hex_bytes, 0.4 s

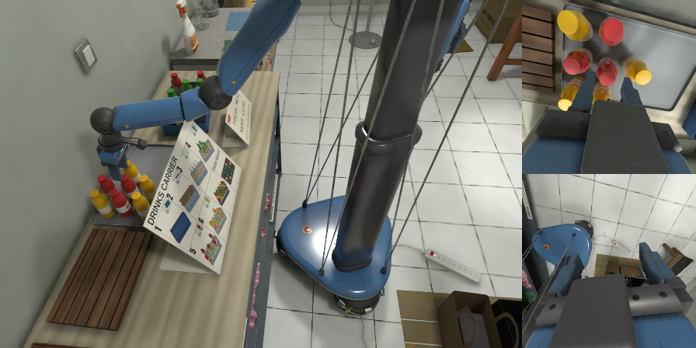R 685 787 1272, 0 100 0, 97 0 25, 94. L -526 808 726, -20 98 2, 10 0 100, 44. Base. Camera 1761, -5 76 65, 100 7 0

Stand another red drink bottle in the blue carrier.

8008008008008008000007C57E9912800800800887800800800
